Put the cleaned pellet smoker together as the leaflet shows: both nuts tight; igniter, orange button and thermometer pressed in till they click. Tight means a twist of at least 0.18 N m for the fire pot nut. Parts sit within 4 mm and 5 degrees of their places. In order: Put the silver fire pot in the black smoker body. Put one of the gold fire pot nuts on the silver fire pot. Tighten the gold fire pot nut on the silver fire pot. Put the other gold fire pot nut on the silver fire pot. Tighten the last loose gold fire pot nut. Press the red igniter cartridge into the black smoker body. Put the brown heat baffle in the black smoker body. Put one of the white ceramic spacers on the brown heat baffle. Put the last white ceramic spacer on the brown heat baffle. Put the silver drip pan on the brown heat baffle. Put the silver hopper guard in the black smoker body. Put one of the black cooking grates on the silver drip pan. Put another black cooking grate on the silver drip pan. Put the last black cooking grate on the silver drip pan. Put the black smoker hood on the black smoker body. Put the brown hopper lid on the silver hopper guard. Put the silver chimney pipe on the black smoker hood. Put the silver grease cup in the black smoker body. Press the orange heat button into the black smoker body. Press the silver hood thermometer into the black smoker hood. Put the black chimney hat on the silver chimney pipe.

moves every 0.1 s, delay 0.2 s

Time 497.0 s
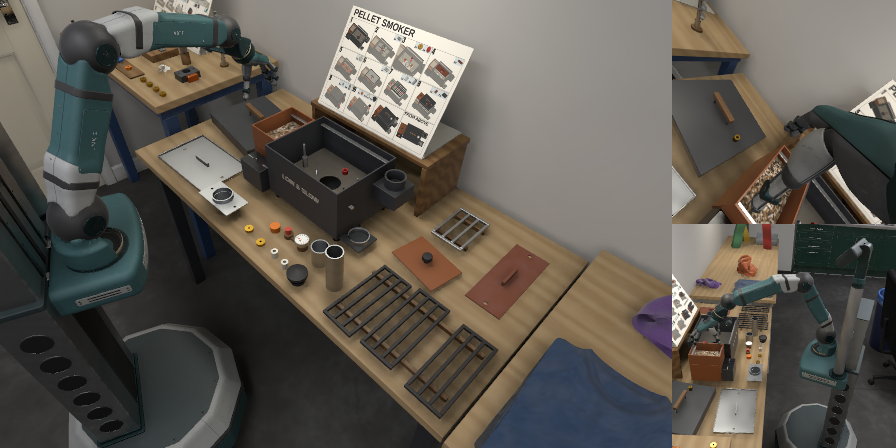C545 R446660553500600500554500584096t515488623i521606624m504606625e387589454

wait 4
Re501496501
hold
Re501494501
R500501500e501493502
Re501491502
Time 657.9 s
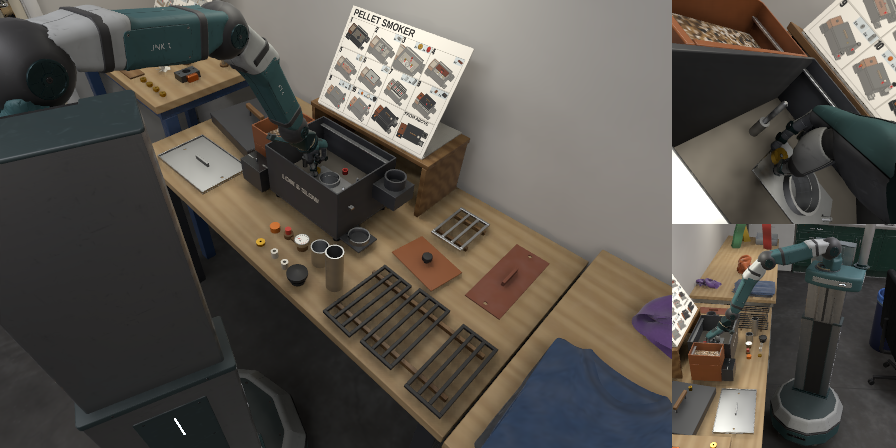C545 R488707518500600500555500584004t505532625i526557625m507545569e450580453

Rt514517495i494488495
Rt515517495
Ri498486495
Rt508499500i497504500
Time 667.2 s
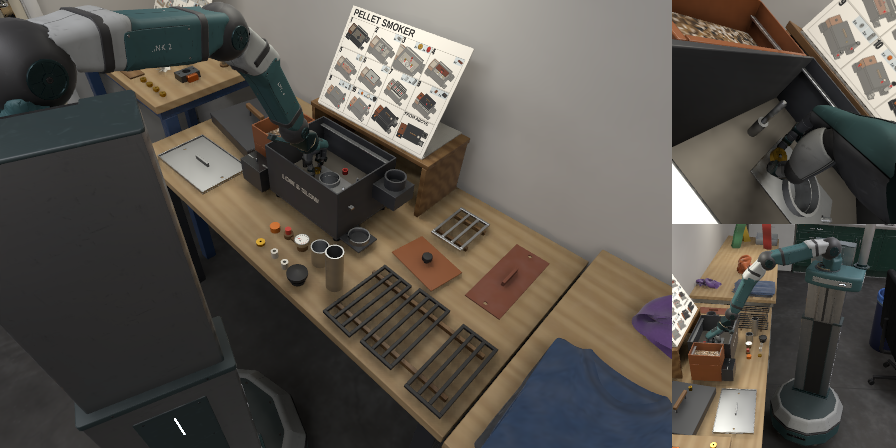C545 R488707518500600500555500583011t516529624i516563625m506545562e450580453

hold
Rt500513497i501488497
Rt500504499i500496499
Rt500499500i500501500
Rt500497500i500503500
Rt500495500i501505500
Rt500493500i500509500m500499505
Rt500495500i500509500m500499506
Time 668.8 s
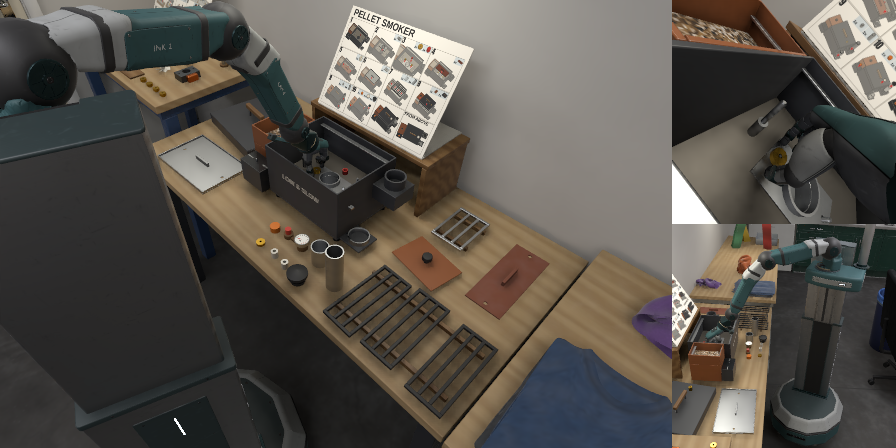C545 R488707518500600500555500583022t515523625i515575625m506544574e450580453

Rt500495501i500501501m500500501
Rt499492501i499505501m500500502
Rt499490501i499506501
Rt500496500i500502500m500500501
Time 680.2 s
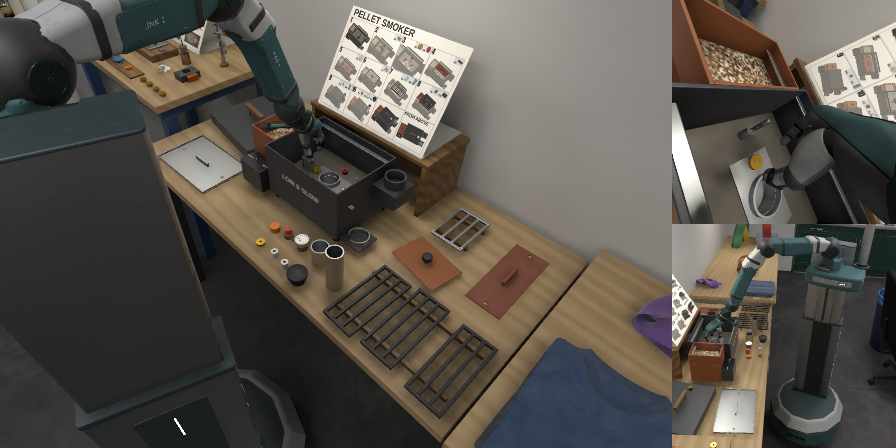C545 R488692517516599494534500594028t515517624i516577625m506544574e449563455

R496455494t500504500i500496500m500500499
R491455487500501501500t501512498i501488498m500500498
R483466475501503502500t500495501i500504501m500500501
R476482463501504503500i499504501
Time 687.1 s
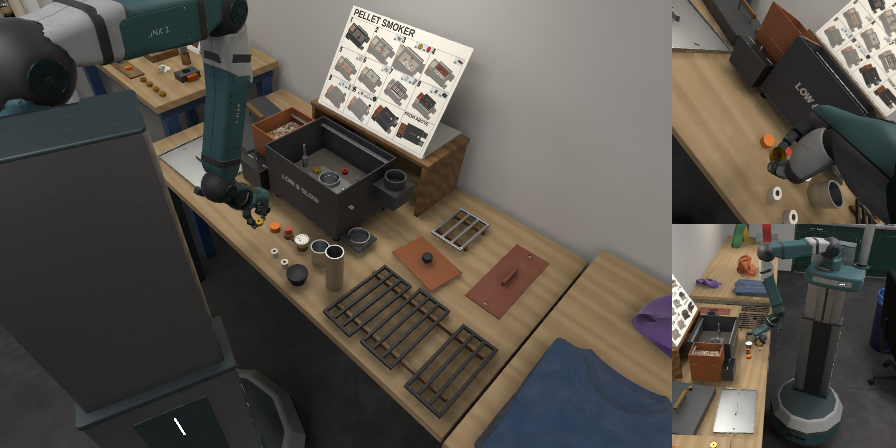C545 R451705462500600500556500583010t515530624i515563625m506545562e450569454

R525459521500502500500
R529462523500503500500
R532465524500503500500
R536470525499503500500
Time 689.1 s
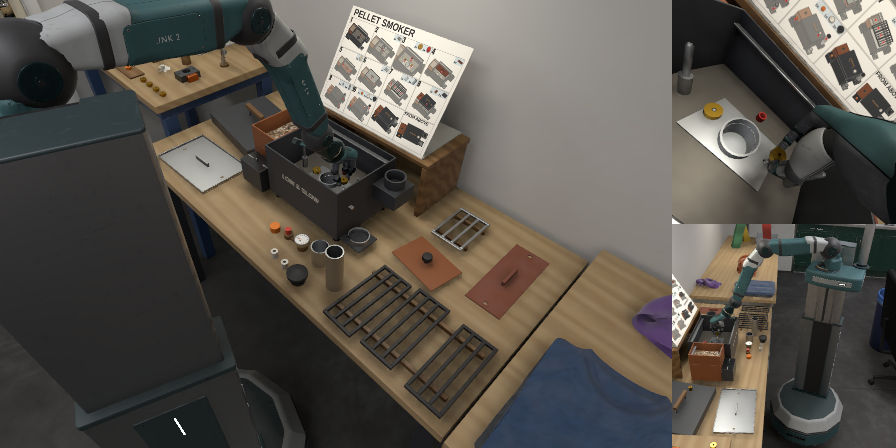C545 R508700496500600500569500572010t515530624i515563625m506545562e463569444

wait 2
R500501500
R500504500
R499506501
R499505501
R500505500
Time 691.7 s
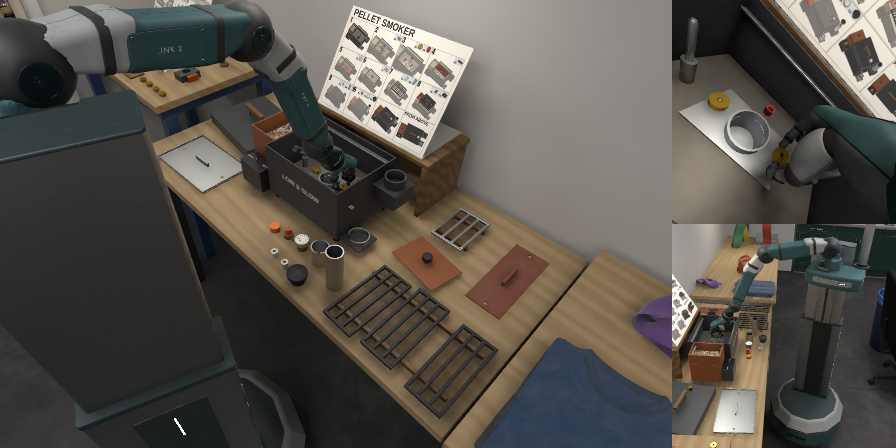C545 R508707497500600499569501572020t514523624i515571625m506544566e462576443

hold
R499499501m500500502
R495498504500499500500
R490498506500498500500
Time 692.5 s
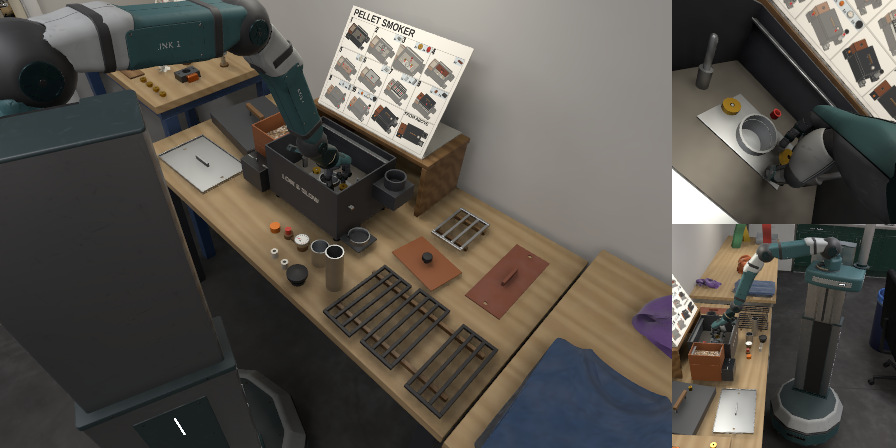C545 R503706497500600500568501573020t515522624i515572625m507543574e461574445

R511501493500502500500
R513501488500503500500
R510501485500503500500i498496500
R508501487500503501500i499492499
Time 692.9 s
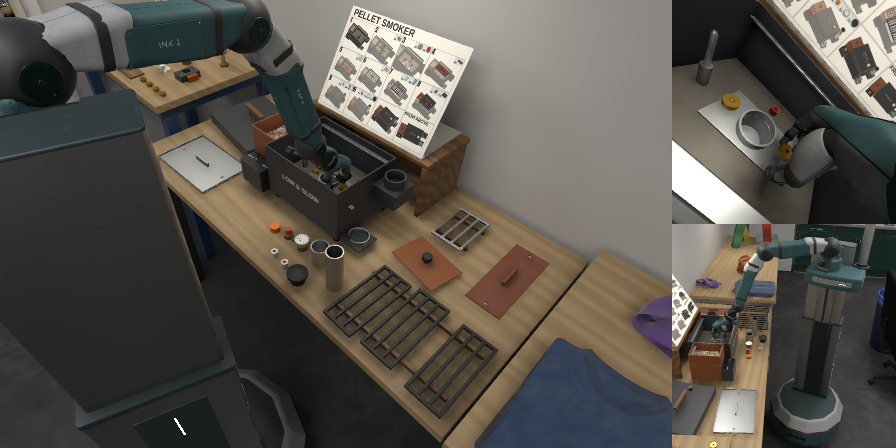C545 R505706495500600500569500573023t515522624i516576626m506543574e462573444

R517501505i500489499
R525501523i501489499
R515500521500499500500i500496500
R499499510500498499500i500501500
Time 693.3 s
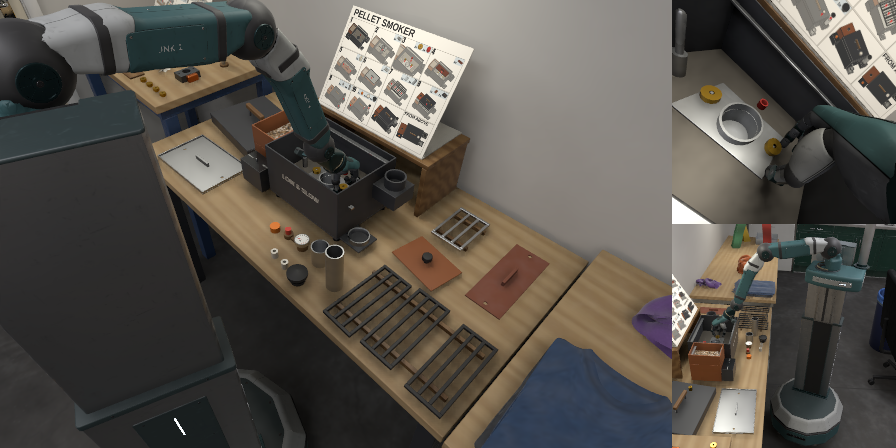C545 R513706496499600500571501570020t515522624i515569625m507543574e463577442

R491498508501498499500i500503500
R489499511501498500500t506507500
R493500513500498500500t507510499
R494500510500498500500t507512499
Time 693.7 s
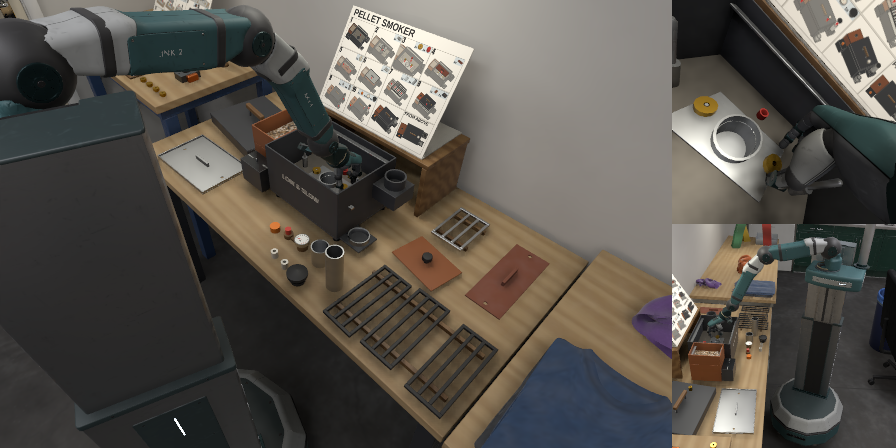C545 R511706499500600500569500572027t510515625i515570625m507543574e462578443

R485499492t504513498
R475499475t502510498
R484500478t499500500
R501500490500501500500t497496501
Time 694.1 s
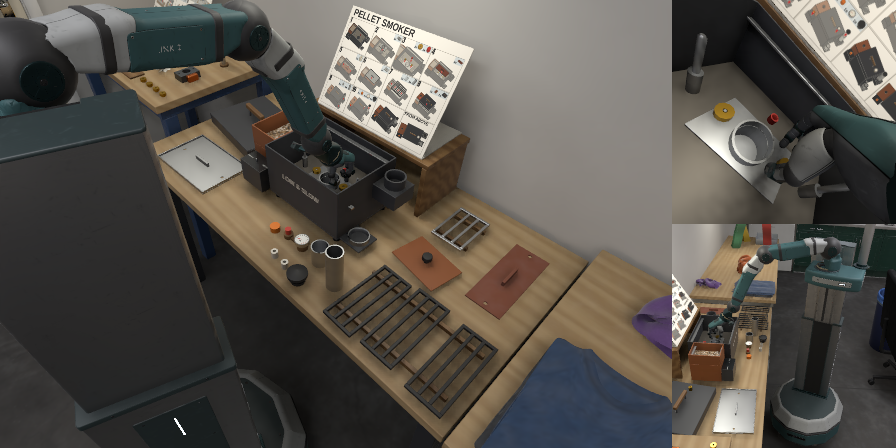C545 R505706499500600500568500574016t518526624i515571625m507543574e461576445

R511501493500503500500t497495501
R513501489500503500500
R510500485500503501500t499498500
R508500487500503501500i499492499
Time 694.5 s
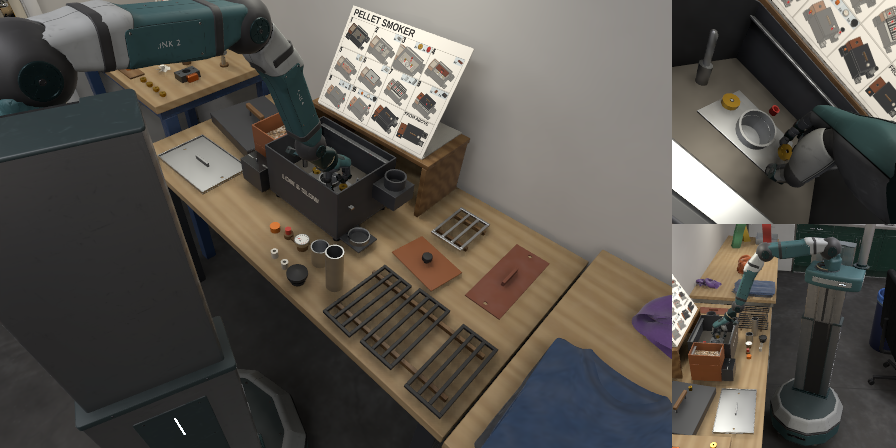C545 R505706494501600500569499572022t515523624i516578626m507543574e462573444

R517501506i500489499
R525501523499500500500i501489499
R515500521500499500500i500497500
R499500510500499500500i500501500
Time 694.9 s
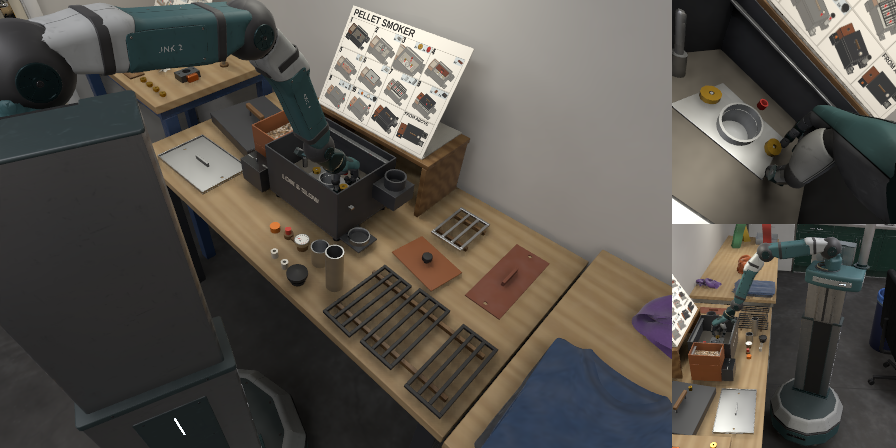C545 R511706494500600500571500570020t515522624i515570625m507543574e464575442

R491499508500498500500t504505500i500503500
R489499510500497499500t507506500
R492499513501498499500t509509500
R493499511501499500500t509511500
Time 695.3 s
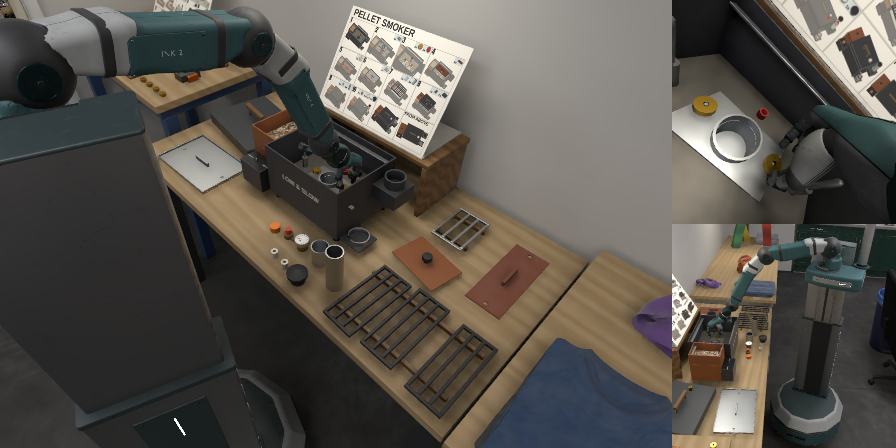C545 R511706499499600499569501572027t509516624i515570625m507543574e462578443

R485499492t506513499
R476500475t501507499
R485500478t498499500
R501500490500501500500t497496500
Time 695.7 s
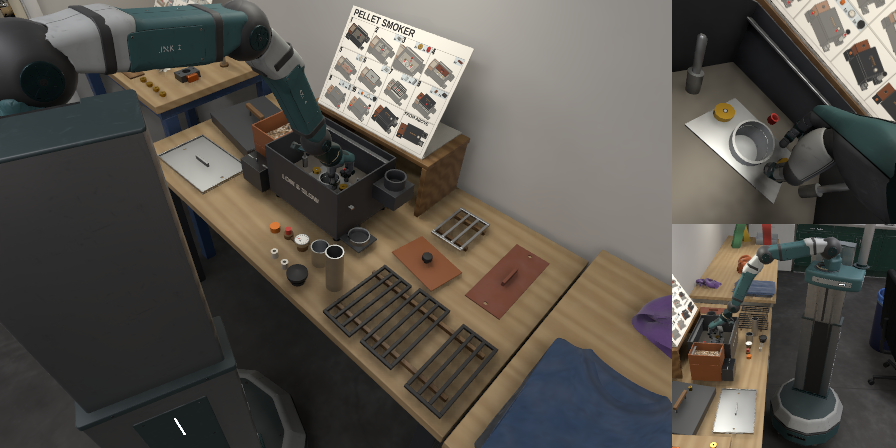C545 R504706497500600500568500573016t519526624i515571625m507543574e461574445

R510501493500502500500t497496500
R513501489500503500500i499498500
R510500485499503501500
R508500487499503501500i498492499
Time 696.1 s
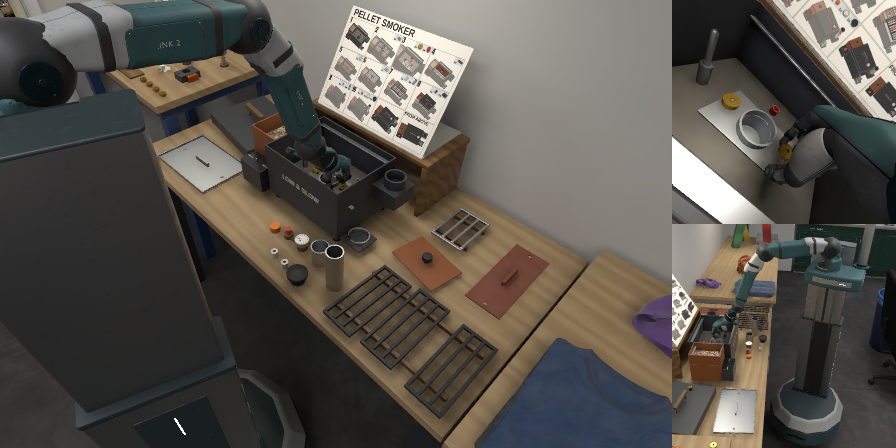C545 R505706495501600500569499572022t516523624i516576626m507543574e462573444

R517501506i500489499
R525501524500500500500i501489499
R515500521i501497500
R499499509500499500500i500501500
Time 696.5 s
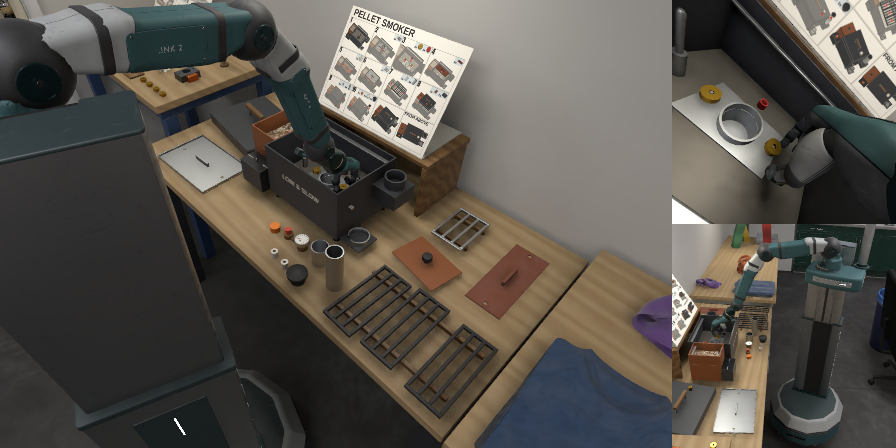C545 R513706496500600500571500570020t515521624i515569625m507543574e463578442

R491499508500498499500t503506500i500503500
R490499511501497499500t506508500
R492499513t507510500
R494499510500498500500t507512499
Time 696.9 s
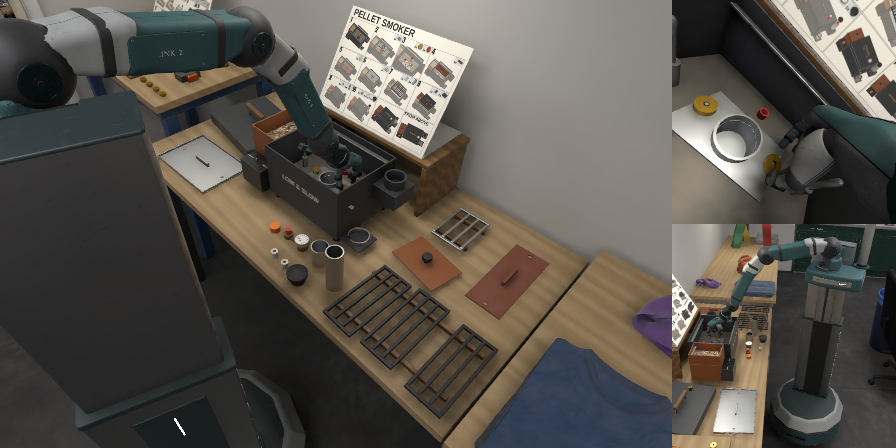C545 R511706499500600499569501572027t510515625i515570625m507543574e462578443

R485500493500499500500t504513499
R475500476t501509498
R484500478t499500500
R501500490500501500500t497496500
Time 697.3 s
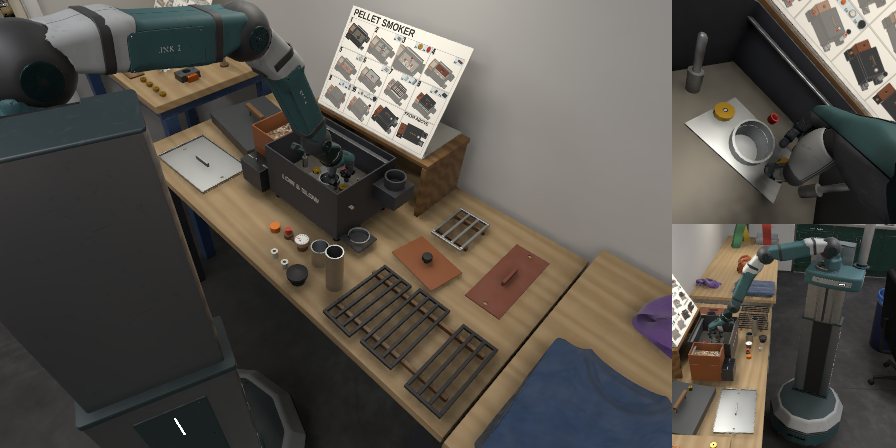C545 R505706499500600500568500574017t518526624i515571625m507543574e460577445

R511501493500503501500t497495501
R513500489500503501500i499498500
R510500485499503500500i498496500
R508500487i499492499
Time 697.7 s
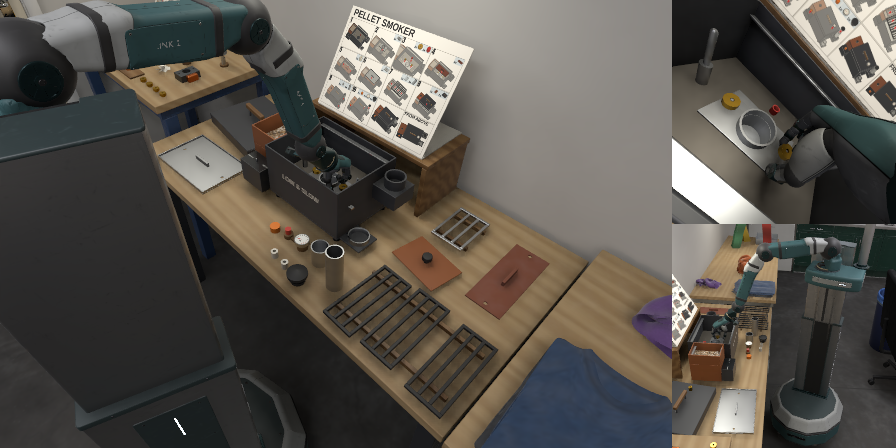C545 R505706494500600500570500572023t515523624i516578626m507543574e462573444

R517501506i500489499
R525501524500501500500i501489499
R515500521500500500500i500497500
R499499510500499500500i500501500
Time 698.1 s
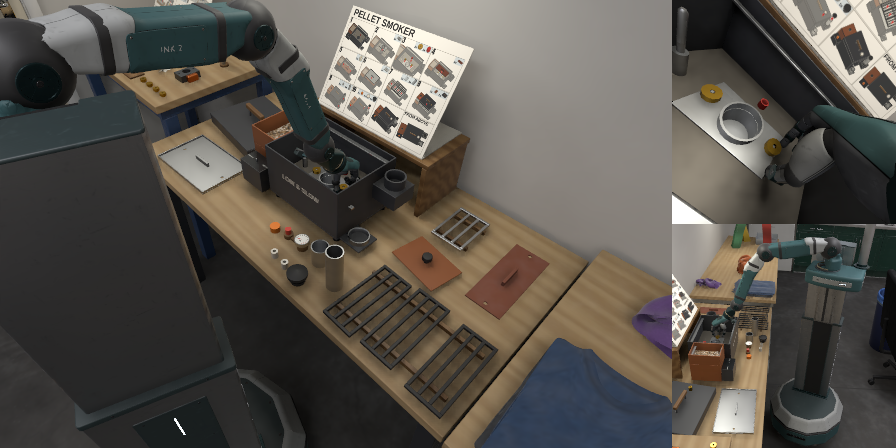C545 R511706494500600500571500571020t515522625i515571625m507543574e464575442

R491498508501498500500i500503500
R489499511501498500500t507506499
R492499513500498500500t509508499
R496499513500498500500t509511499
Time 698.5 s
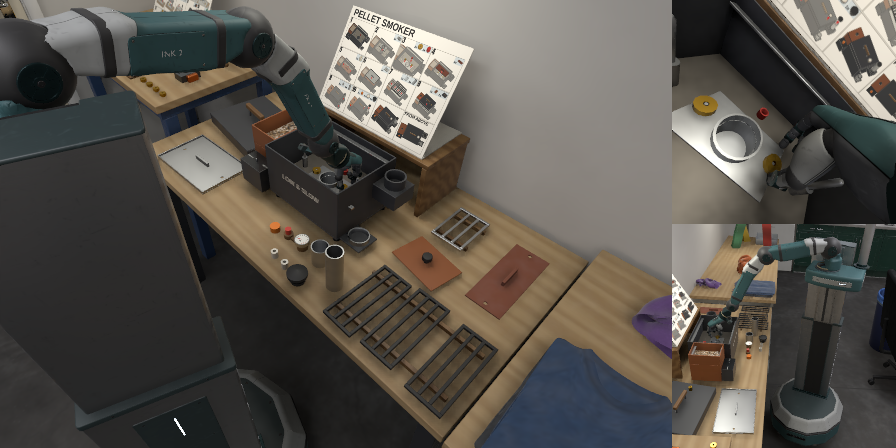C545 R511706499500600500569501572027t509516625i515570625m507543574e462579443

R500499508t505512498
Rt502509499
Rt499502500
Rt498499500
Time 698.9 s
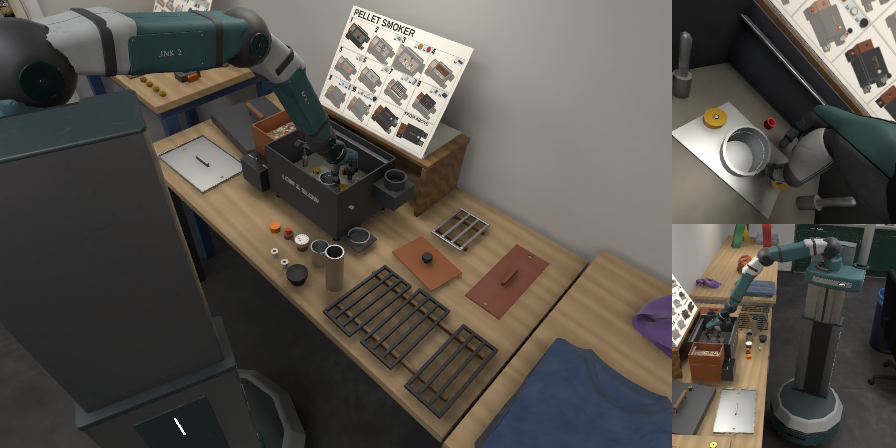C545 R509706503499600500568501574018t518525624i515571625m507543574e460579444

R497500498t497498501
R485500485t497498501
R475500472t497497501
R485500478t499498500
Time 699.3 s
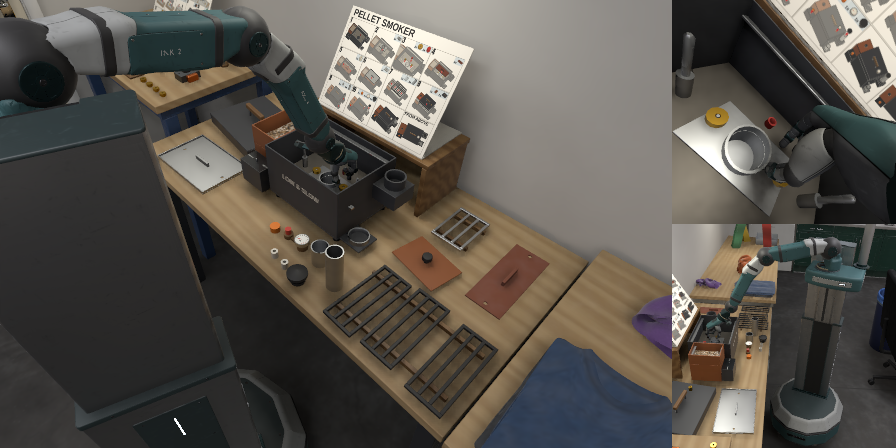C545 R506706501500600500568500574018t516524624i515571625m507543574e460577445

R502500490500501500500
R511501493500502500500
R513501489500503500500i499498500
R510501485500503501500
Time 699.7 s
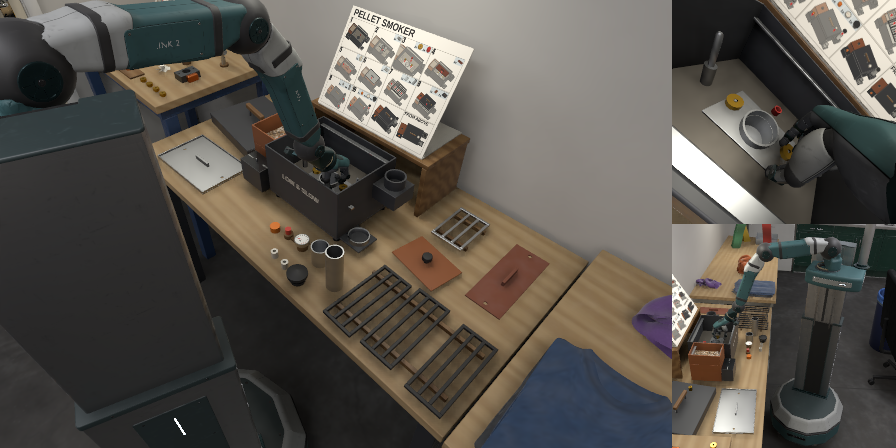C545 R503706495500600500568500573021t515523624i516573625m507543574e461573445

R508501488499503501500i499492499
R517501506i500489499
R526500523i500489499
R515500520500499500500i500496500
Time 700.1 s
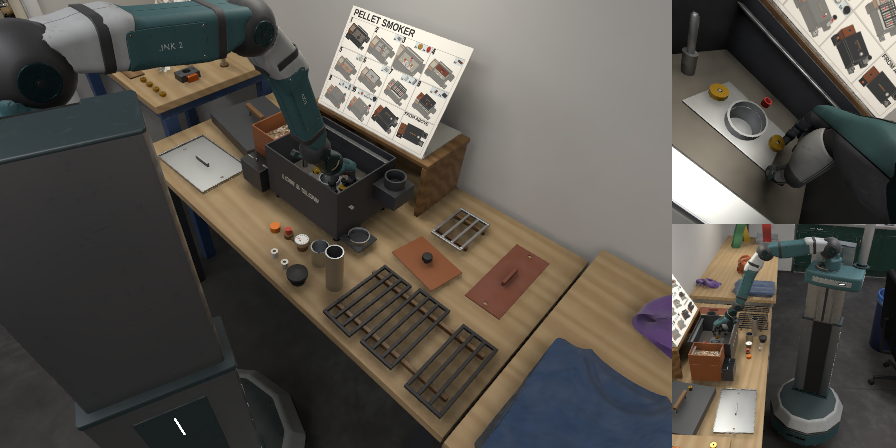C545 R510706493500600500571500570021t515523624i515572625m507543574e464575442

R499499510i500501500
R491498508501498499500t504504500i500503500
R489499511501497499500t507505500
R491499514t509508500
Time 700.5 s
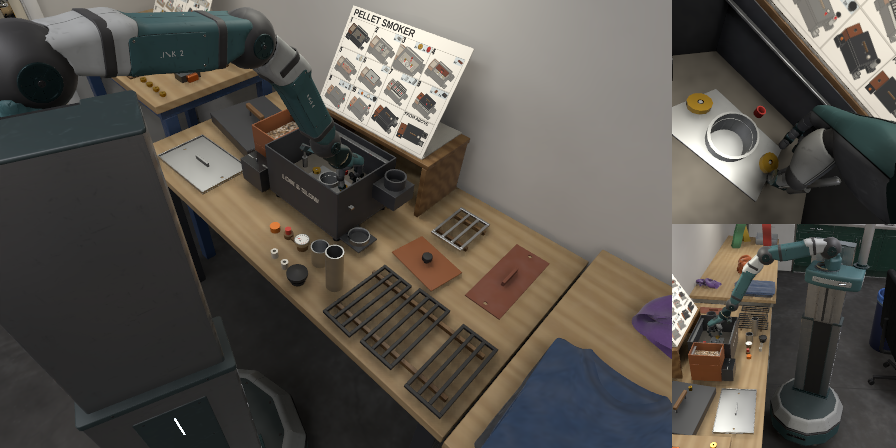C545 R512706498499600499570501571024t509518624i515569625m507543574e463579442

R494500511500498500500t509511499
R485500492500499500500t505512499
R475500475t501507499
R485499478500501500500t498499500
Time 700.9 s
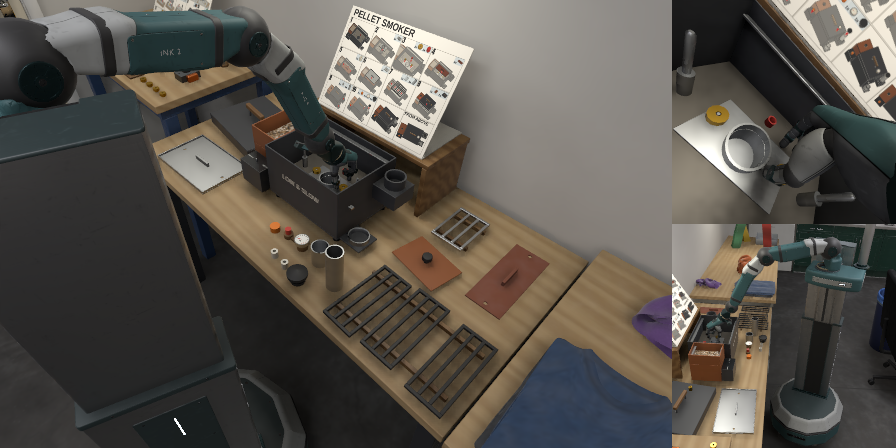C545 R506707500500600500567500574018t518524624i515571625m507543574e460577445

R501500490500502500500t497497500
R510501493
R513500489500503500500t498498500
R511500485500504501500i499496500
